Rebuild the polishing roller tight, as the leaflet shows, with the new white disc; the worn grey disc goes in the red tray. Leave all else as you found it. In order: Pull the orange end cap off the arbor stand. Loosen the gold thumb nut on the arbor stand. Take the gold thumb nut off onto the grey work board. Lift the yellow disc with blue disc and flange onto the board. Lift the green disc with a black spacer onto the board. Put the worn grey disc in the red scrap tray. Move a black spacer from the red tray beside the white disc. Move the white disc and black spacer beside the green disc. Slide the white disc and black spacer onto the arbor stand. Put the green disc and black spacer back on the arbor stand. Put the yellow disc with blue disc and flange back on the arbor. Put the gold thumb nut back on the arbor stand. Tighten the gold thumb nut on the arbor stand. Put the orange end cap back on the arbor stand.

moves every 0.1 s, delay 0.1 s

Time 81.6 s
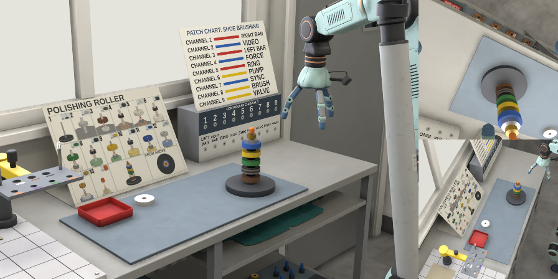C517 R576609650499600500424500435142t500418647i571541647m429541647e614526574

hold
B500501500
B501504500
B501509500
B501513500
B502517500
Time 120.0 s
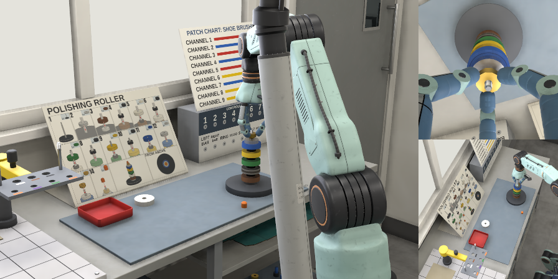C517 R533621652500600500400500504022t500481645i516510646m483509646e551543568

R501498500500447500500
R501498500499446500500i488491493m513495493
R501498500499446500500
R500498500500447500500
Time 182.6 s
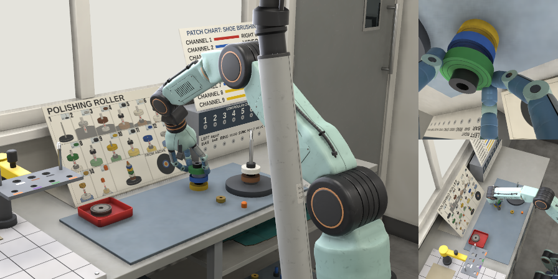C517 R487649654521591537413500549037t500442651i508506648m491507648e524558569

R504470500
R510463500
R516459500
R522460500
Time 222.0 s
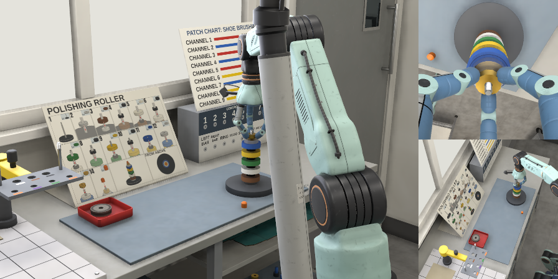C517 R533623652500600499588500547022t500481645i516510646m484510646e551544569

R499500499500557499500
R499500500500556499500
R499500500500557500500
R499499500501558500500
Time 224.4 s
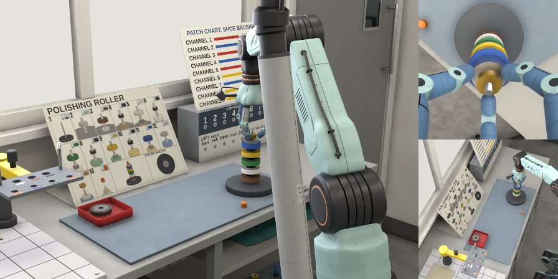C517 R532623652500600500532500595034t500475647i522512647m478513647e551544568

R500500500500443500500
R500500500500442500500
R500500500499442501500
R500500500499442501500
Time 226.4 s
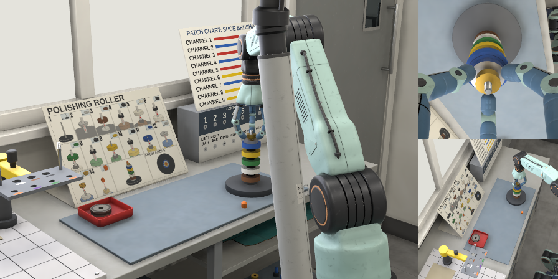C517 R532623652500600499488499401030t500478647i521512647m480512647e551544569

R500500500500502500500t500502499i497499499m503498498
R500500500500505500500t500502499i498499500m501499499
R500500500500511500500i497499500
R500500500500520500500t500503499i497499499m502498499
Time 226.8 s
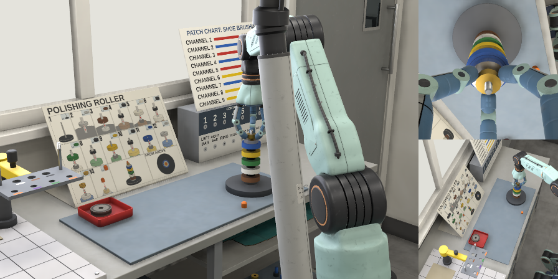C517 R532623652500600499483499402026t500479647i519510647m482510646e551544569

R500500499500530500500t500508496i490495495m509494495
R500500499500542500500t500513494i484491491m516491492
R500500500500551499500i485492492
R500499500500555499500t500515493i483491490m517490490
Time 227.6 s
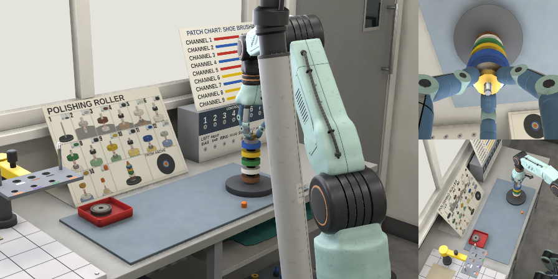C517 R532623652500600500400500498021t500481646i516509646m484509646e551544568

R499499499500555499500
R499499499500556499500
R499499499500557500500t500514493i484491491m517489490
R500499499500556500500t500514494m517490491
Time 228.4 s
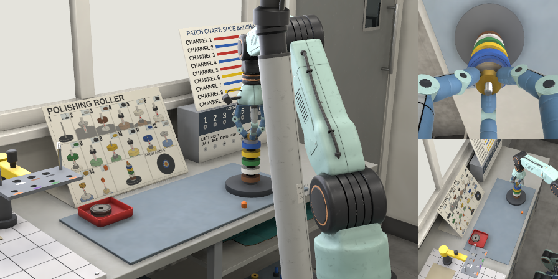C517 R533623652500600499496501600021t500481646i516509646m484510646e551544569

R499499500500523500500i487493493m513491493
R499499499500523500500t500510496i488493494m512491494
R499499499501523500500i488494494
R499499500500523500500t500509496m511491494
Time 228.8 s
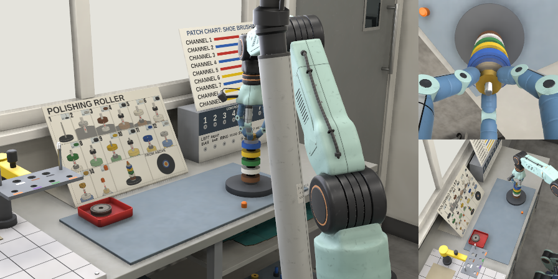C517 R533623652500600499531501595022t500481646i517509646m484510646e551544569

R499499500500523500500i489495495m510491494
R499499500500523500500t500507497i490495496m509492495
R499499500500522500500i491496496
R499499500500523500500m508492495
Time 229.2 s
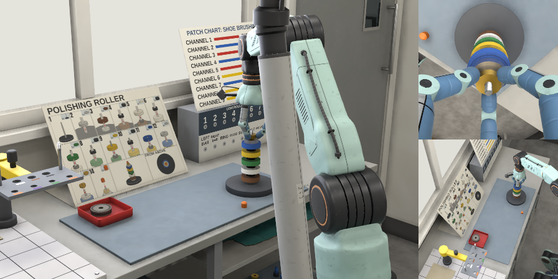C517 R533623652500600499561501579022t500481646i517509646m484510646e551544569

R499499500500523499500t500506497i491497496m507492496
R499499500500523499500m506492496
R499499500501523500500i491498496
R499499500501523500500i490498496m507490495
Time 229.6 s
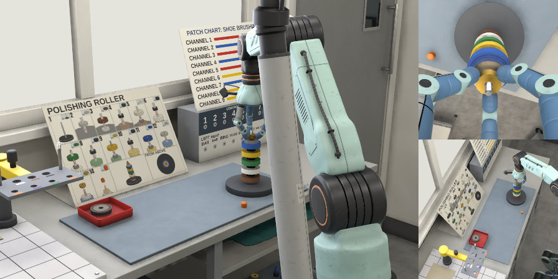C517 R532623652500600499584500554023t500481646i518509646m484512646e551544569

R500499500500523500500t500508497i488497495m509488494
R500499500500524500500t500509496i486497494m510486493
R500499499500522500500t500510496i485498494m510485493
R499499499500517500500i486501494m508484493
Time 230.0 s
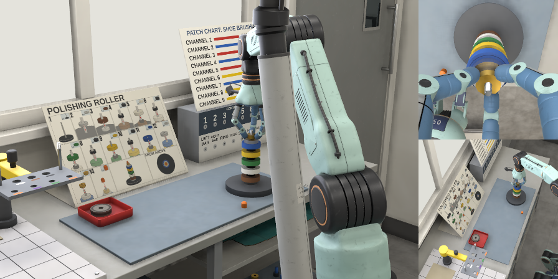C517 R532623652500600500598500522022t500481646i518506646m485513646e551544569

R499500499500511500500t500509496
R500499499500508500500t500508497i487503496m506484494
R500499499500508500500i487504496
R499499499500508500500
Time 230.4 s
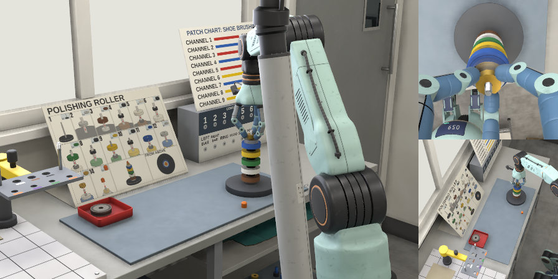C517 R532623652500600499600500505022t500481646i518507646m485513646e551544569

R499500499500508500500
R500500500500508499500t500507497i489498496m507490495
R500500500500508499500t500505498i490498496m507492496
R500500500500508500500
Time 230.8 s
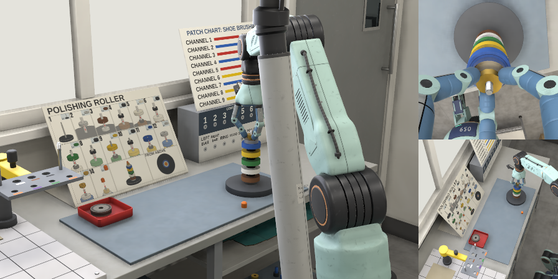C517 R532623652500600499600500495022t500482646i517511646m483508646e551544569

R500500500500508500500i491499496m506492496
R500500500500508500500m506492496
R500500500500509500500t500505498i491500497
R500500500500514500500i490499497m506491496
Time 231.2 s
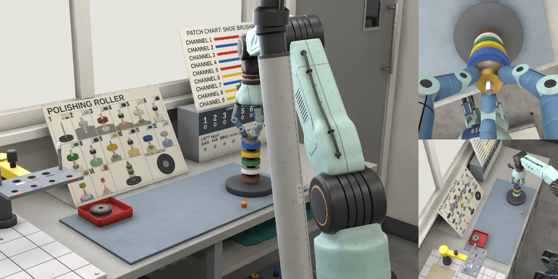C517 R532623652500600499599500483023t500481646i518510646m484510646e551544569

R500500500500520500500t500506497i488499496m508490495
R500500500500523500500
R500500500500524500500i487500495m509493495
R500500500500524499500t500507497i487497495m509493495
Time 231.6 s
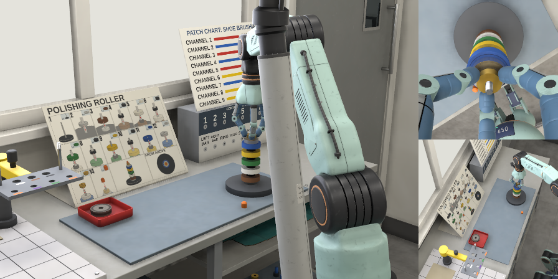C517 R532623652500600499591500458023t500481646i517511646m483508646e551544569

R500500500500523499500t500508497i487496494m510492495
R500500500500523500500t500509496i486495493m510490494
R500500500501522500500i485496493
R500500500500513500500i484498494m509488494
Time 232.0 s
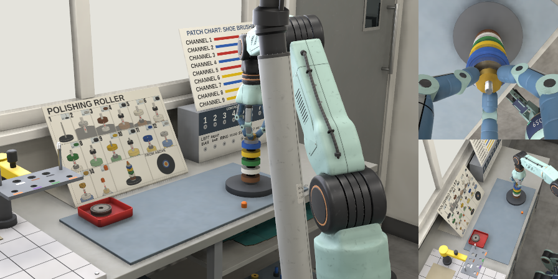C517 R532623652500600499568500426022t500481646i518509646m485511646e551544569

R500500500500505500500i484499493m509487493
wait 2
Rt500507497i487499495m506490495
Rt500502499i495500499m502496499
R499500500t500499500i501501500m499501500
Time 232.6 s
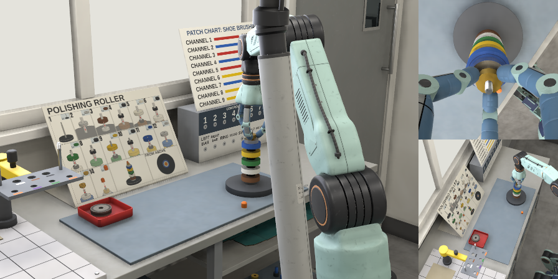C517 R532623652500600500562500422022t500481646i519508646m486511646e551544568

Rt500497500i503502500m497501500
Rt500495500i504503500m495502500
Rt500491500i506506500m491503500
Rt500493500
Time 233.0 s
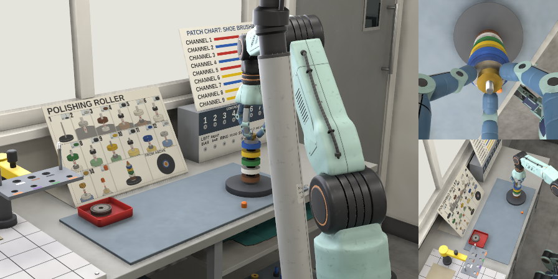C517 R532623652500600500562500421031t500477646i522510646m482513646e551544568

Rt500496500i502503500m494501501
hold
hold
R500497500
R500484500
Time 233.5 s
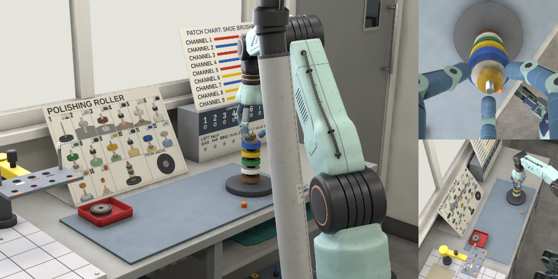C517 R532623652500600500561500421042t500471646i525514646m475515647e551544568

R500472498
R498477490500497500500
R496489479500494500500
R494504467500490500500
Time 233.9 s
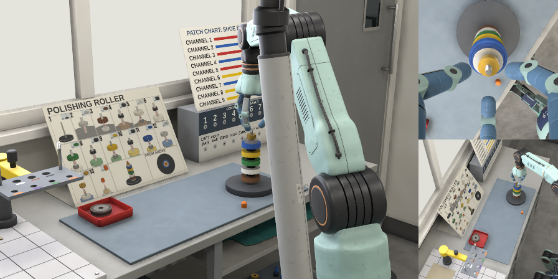C517 R532614650500600500563500422042t500471646i525514646m475515647e551542566

R492515459499485500500
R492525457499481500500
R493532460500480500500
R494538465500479500500
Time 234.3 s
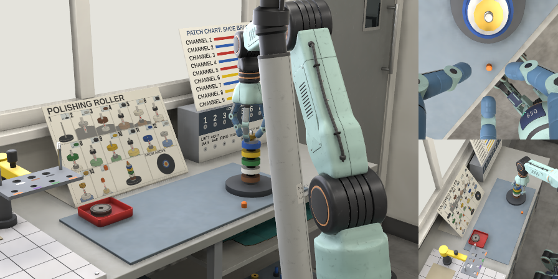C517 R529618636500600500575500434042t500471646i525514646m475515647e552534553

R494542469499478500500
R495544475499481500500
R497543482500484501500
R498535490500489501500
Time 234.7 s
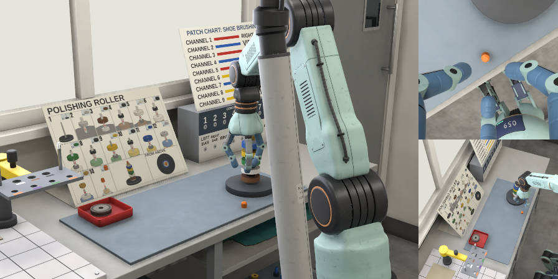C517 R526638620501600499593499464042t500471646i525514646m475515647e551532549

R499525495500494500500
R500513499
hold
hold
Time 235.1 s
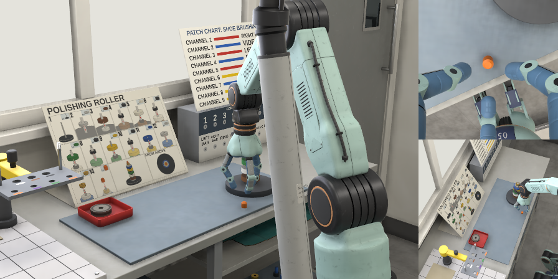C517 R526650617500600500597499475042t500471646i525514646m475515647e549534552

hold
R500512499t500505500i496498500m505497500
R500525498
R500528499t500505500i496498500m505497500
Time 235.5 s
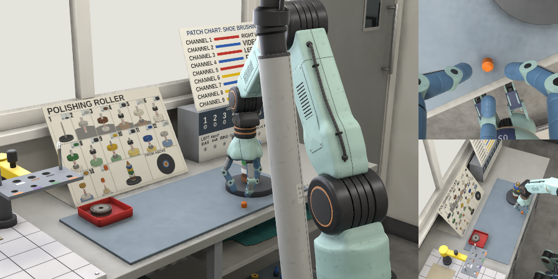C517 R526653617500600499597499474038t500473647i524514646m477514647e549534553

R500523500t500505500i496498500m505497500
R500513499t500505500i496498500m505497500
R500504499t500505500i496498500m505497500
Rt500505500i496498500m505497499
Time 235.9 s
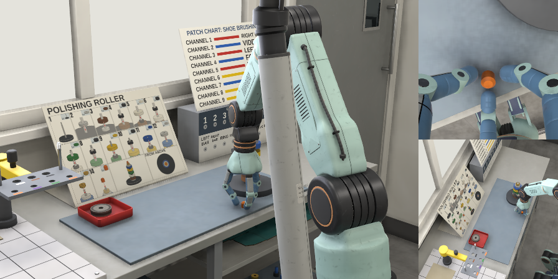C517 R526661617500600499597499474027t500479647i520511646m482511647e547538558

Rt500505500i496498500m505497499
R500500501t500505500i496498500m505497500
Rt500505500i496497500
R500500500500499500500t500505500i496497500m504498500
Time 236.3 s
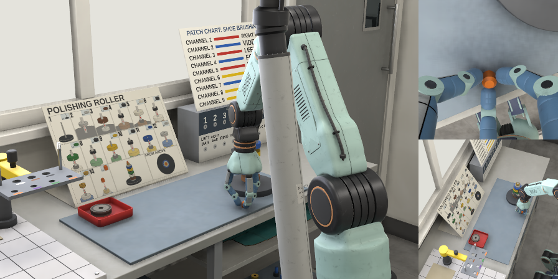C517 R526661617500600500597500474015t500485647i515509647m488507647e547538558

Rt500501499i499499499m501499499
Rt500506497i492495496m509495495
Rt500512493i484491490m516491489
Rt500516491i480489487m520488486
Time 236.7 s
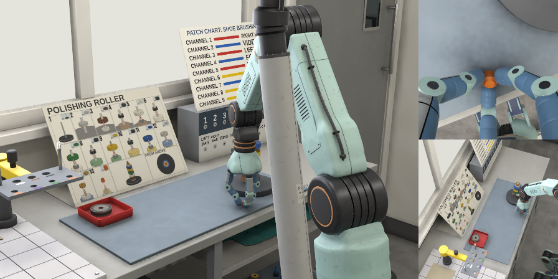C517 R526661617500600500597500475011t500487646i514508646m489506646e547538558

Rm519489487
R500499500
R500495500
R500489500
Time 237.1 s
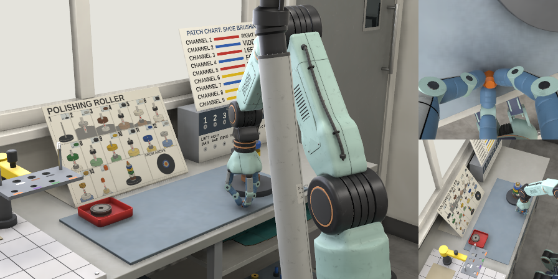C517 R526661617500600500597500475010t500488646i513508646m490506646e547538558

R500480501
R501470502
R501461505
R502454509
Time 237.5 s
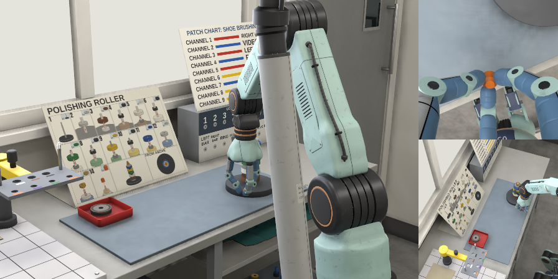C517 R526650617500600500597500475010t500488646i513508646m490506646e549535553

R503453514
R504456520
R504460527
R505464532
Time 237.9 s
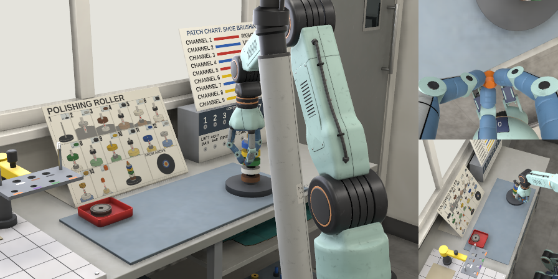C517 R528630625500600500597500475010t500488646i513508646m490506646e552532549

R507468537
R508473540
R507478541
R507483539
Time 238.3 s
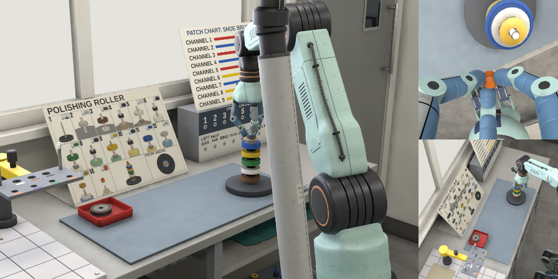C517 R530617641500600499597500475010t500488646i513508646m490506646e552535556

R505491529
R504498520i481488488m519490488
R502501510
hold
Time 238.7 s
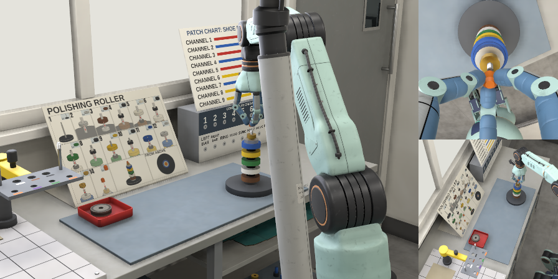C517 R532613652500600499597499475010t500488646i513508646m490506646e551542567

hold
hold
R499501500
R499503500500501501500
R499505500
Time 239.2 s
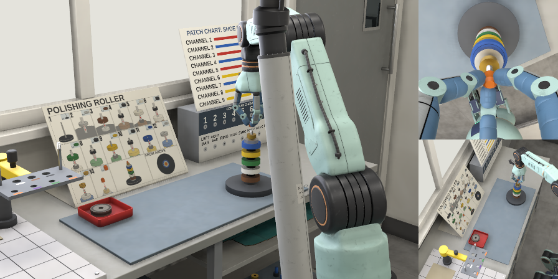C517 R532613652500600500597500475010t500488646i513508646m490506646e551543567

R500505500
R500505500
R500505500
R500506500
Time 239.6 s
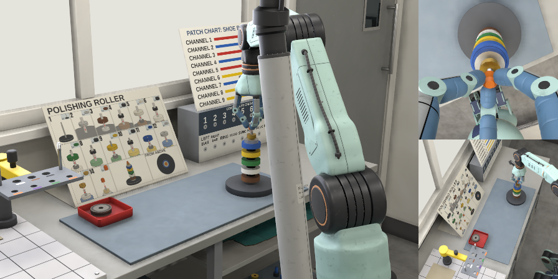C517 R532616652499600499597500475009t500488646i513507646m490506646e551543568

R500506500i481489488m518491489
R499507500
R499506500
R500505500
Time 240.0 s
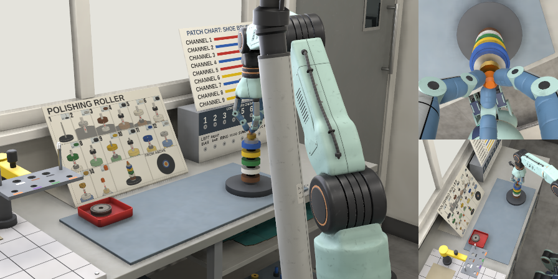C517 R532618652500600500597500475009t500488645i513508646m490506646e551543568

R500507500
R499508500500500500500
R499507501
R500500501500500500500
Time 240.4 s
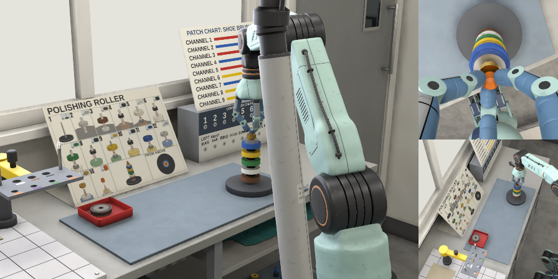C517 R532618652500600500597501475009t500489645i513508645m490506646e551543568

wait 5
R500500500
hold
hold
hold
hold
R499501501t500507497i490494495m510495495
Rt500499500i499500500m501500500
Rt500498500i502501500m498501500
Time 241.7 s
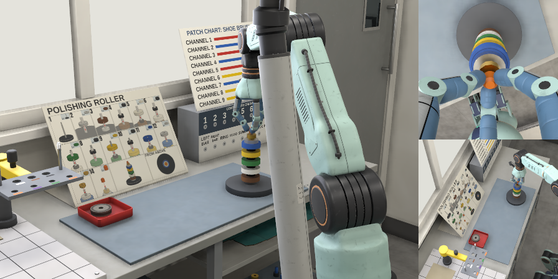C517 R532618652500600500597500475010t500488646i513508646m490506646e551543567

Rt500496500i503502500m497502500
Rt500489500i509505500m489506500
R500499500t500477501i522512500m477513500
R500488500500500499500t500468500i529516500m469518499
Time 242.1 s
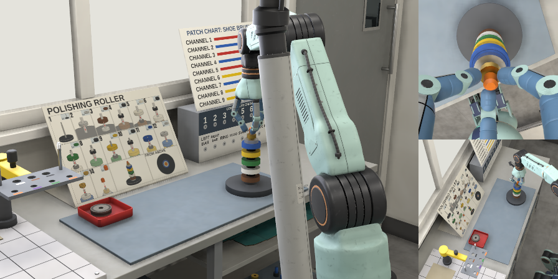C517 R532618652500600500597500475025t500480646i519512646m483510646e551543567

R500474499t500463500i533518500m467519500
R502465493t500462500i534519500m467519500
R505462484t500468501i529517500m469517500
R507466473i519511499m479512499
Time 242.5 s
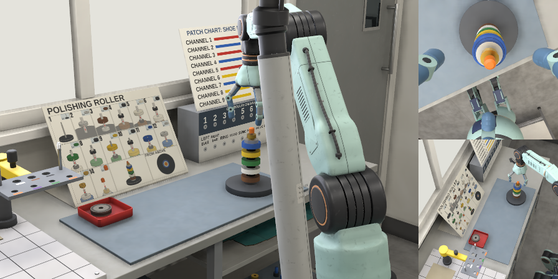C517 R532609651500600500597500475102t500441647i552530647m450529647e552541565

R509474467499500500500t500489500
R508482469t500494499
R506489477
R503495488t500499499
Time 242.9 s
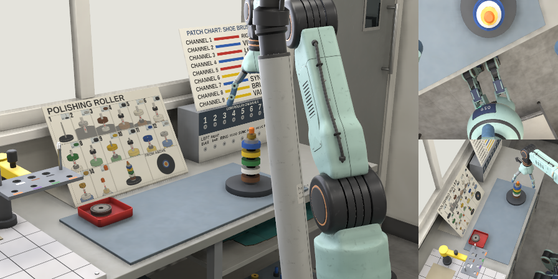C517 R536596637500600500597500475142t500419647i570541646m429541646e554533553

hold
hold
hold
hold
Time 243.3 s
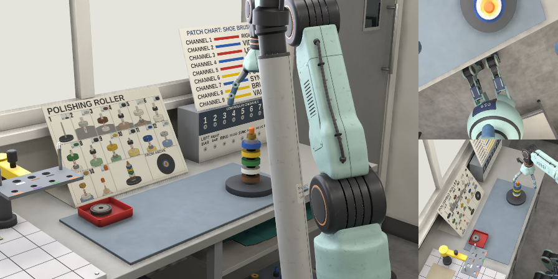C517 R537595635500600500597500475142t500418646i570541646m429541646e555531550

hold
hold
hold
hold
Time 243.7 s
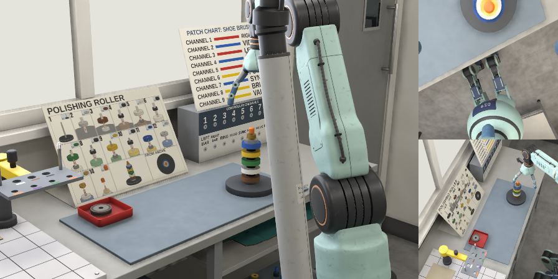C517 R537595635500600500597500475142t500418646i570541646m429541646e555531550

hold
hold
hold
hold
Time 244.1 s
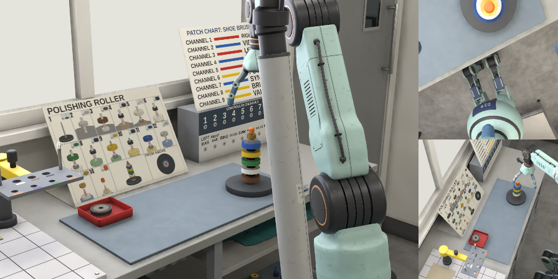C517 R537595635500600500597500475142t500418646i570541646m429541646e555531550

done
